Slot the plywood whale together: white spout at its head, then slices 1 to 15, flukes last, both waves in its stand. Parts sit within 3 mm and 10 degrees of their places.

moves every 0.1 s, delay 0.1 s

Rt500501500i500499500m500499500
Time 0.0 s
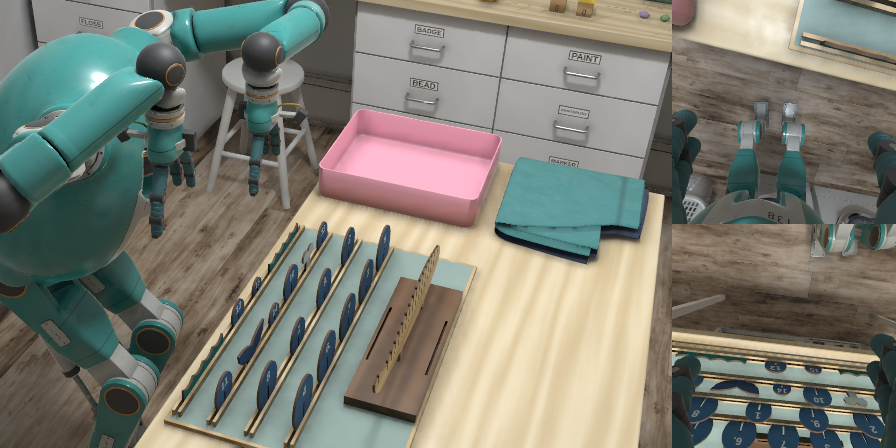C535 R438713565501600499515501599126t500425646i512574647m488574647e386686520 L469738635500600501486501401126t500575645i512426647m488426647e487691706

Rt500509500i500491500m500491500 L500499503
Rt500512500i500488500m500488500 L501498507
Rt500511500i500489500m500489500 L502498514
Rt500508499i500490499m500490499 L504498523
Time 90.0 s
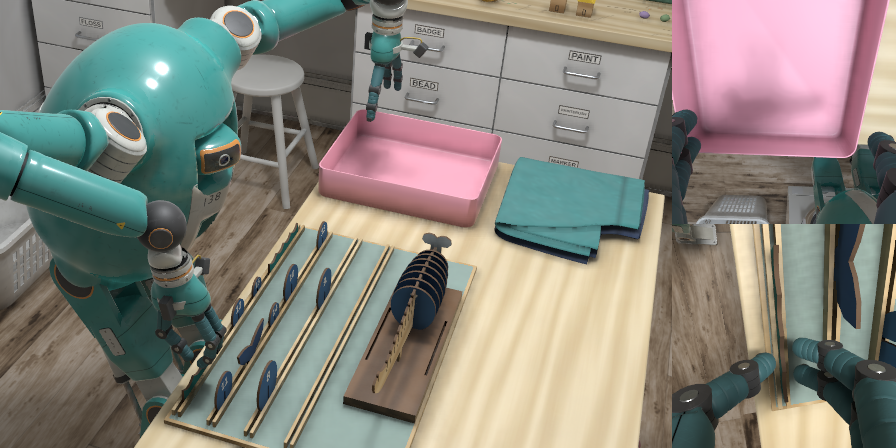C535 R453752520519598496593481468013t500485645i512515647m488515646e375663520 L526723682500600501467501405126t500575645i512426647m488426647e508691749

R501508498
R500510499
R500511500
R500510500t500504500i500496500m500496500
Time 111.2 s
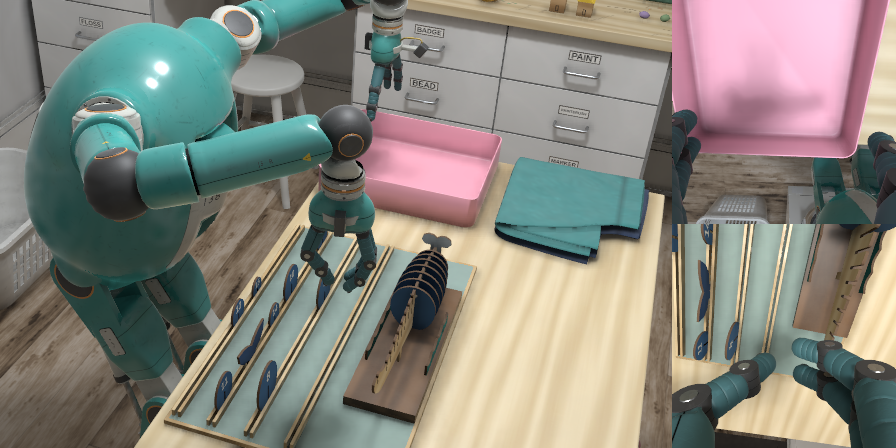C535 R504712518503600499599497486012t500485645i512514647m488514646e432671510 L526723682500600501467501405126t500575645i512426647m488426647e508691749

R459528484500515501500
R459536484500505501500
R465543486
R474545490501500500500
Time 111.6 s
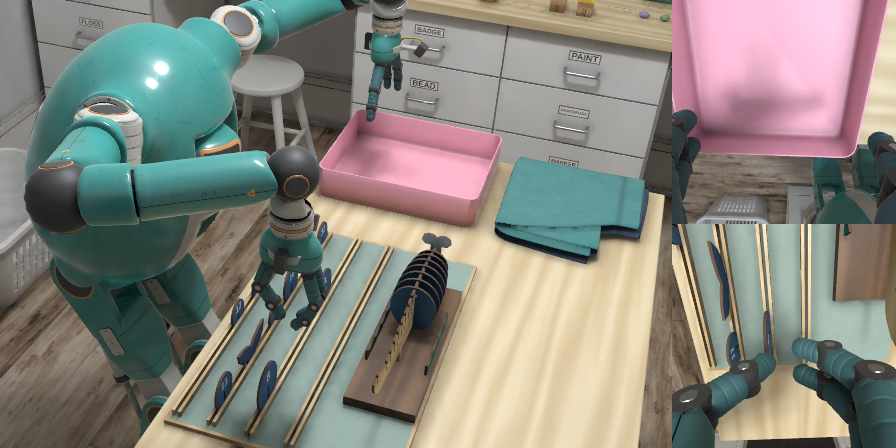C535 R486726511501600498594498467012t500485645i512514647m488514646e414674506 L526723682500600501467501405126t500575645i512426647m488426647e508691749

R485537495
R494525498
R499513500
R500504500
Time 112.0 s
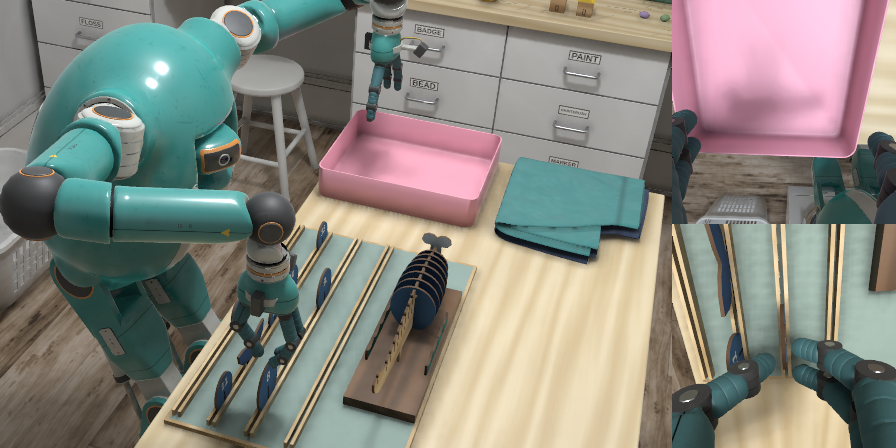C535 R481740509501600499594499467012t500485645i512514647m488514646e406676505 L526723682500600501467501405126t500575645i512426647m488426647e508691749

R500500500
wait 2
R500502499
R499505499501500499500
R499509499
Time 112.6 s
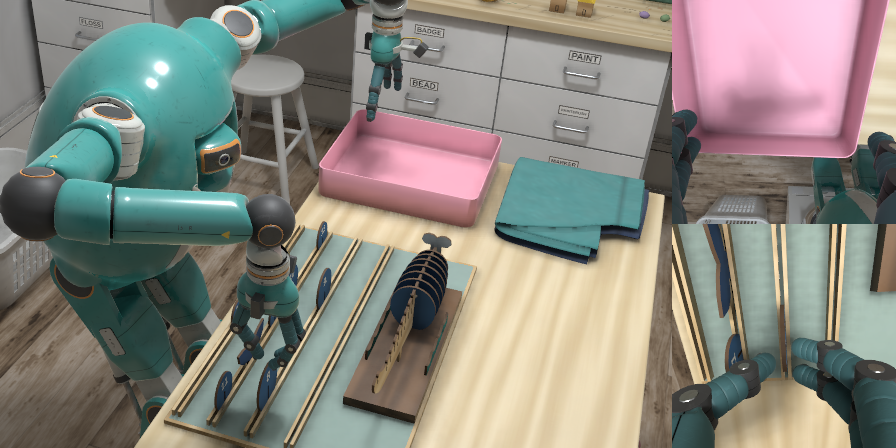C535 R481741509501600499595498467012t500485645i512514647m488514646e406676505 L526723682500600501467501405126t500575645i512426647m488426647e508691749

R500512500t500503500i500496500m500496500
R500511500t500504500i500495500m500495500
R500507500i500495500
Rt500504501i500495500m500495500
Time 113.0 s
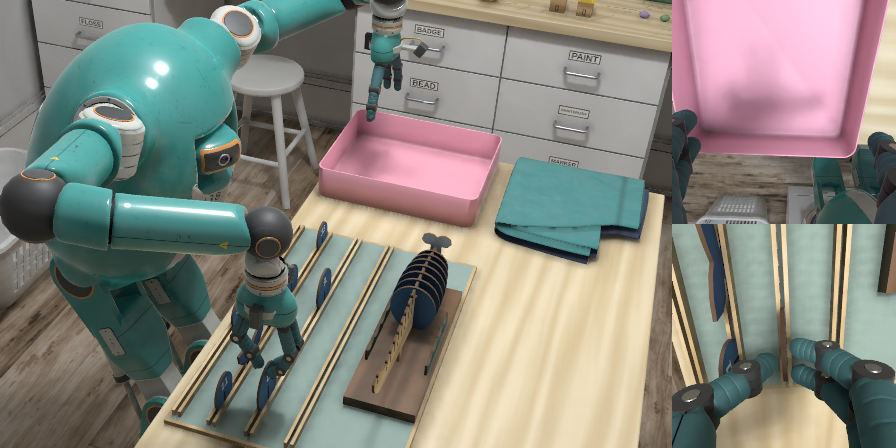C535 R481745508502600500595498467009t500486645i512513647m488513647e406677505 L526723682500600501467501405126t500575645i512426647m488426647e508691749

Rt500504501i500495500m500495500
Rt500502500i500495500m500495500
Rt500505497i500496498m500497498
R500499500t500513493i500490495m500491495
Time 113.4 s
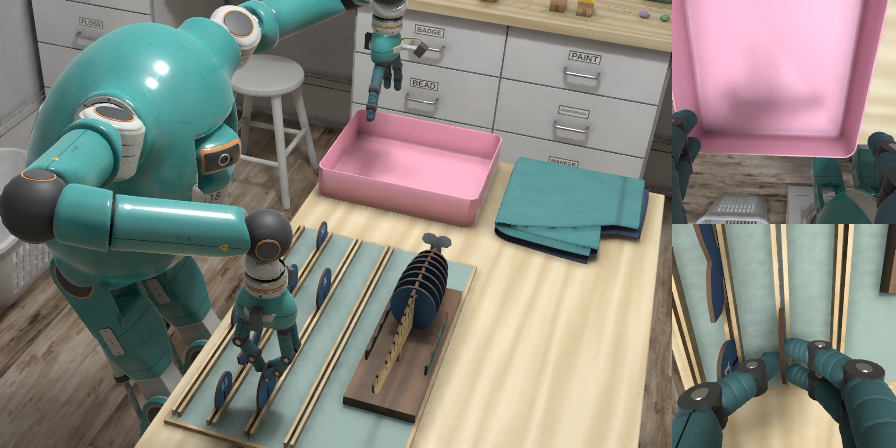C535 R481746508502600500595498467001t500490646i512508647m488508647e406677505 L526723682500600501467501405126t500575645i512426647m488426647e508691749

R501489500t500521488i500485492m500485492
R503478502501498500500t500522487i500483491m500484492
R514473509500488500500t500522488m500484492
R526473516500479500500t500521489e526495501
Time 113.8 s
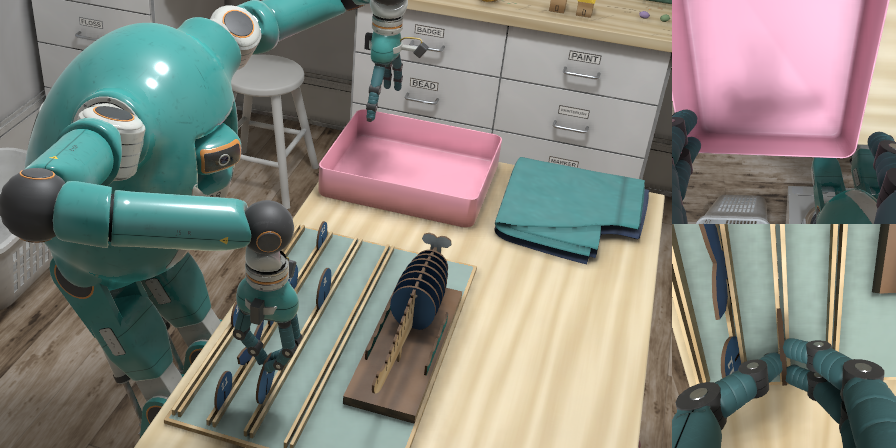C535 R481741509502600500595498469000t500492644i512507646m488507646e406677505 L526723682500600501467501405126t500575645i512426647m488426647e508691749

R533475520500474499500
R535477521499472499500
R534480522499471500500
R534481522500472500500
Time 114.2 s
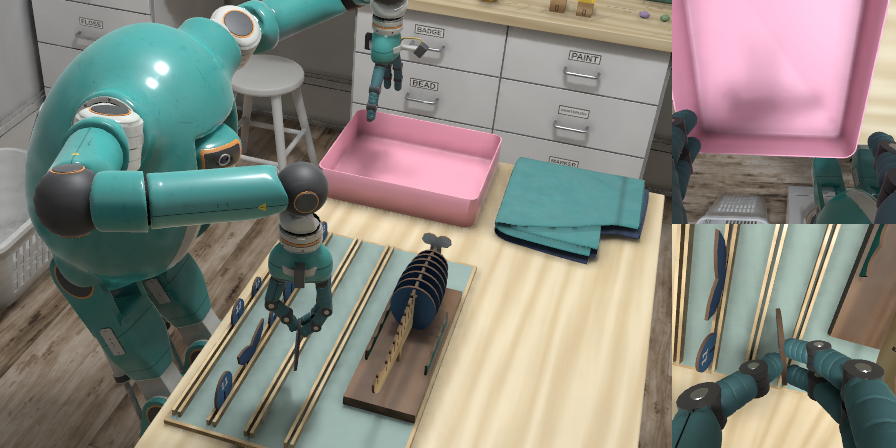C535 R494730517503600500600497505000t500492645i512507646m488507646e419675506 L526723682500600501467501405126t500575645i512426647m488426647e508691749

R535481522500472499500
R535483522500471499500
R535484522500471499500e536495514
R536485522500471499500
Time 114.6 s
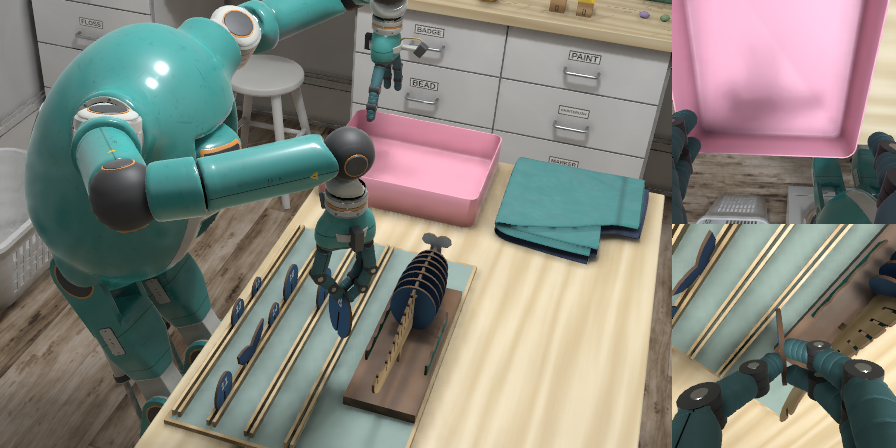C535 R509722527503600501588497547000t500492645i512507646m488507646e436674510 L526723682500600501467501405126t500575645i512426647m488426647e508691749

R536486522500471499500
R536488522501471498500
R534492521501472498500
R530496519500474499500
